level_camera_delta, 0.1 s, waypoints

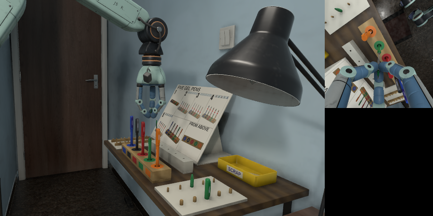R -34 121 765, 0 100 0, -82 0 57, 1, tips 0 -9 146, 7 3 146, -7 4 146. Base. Camera 309, 0 13 99, 100 -2 0

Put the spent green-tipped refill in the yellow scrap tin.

R524429499500500500499t500504498i494497497m506496497
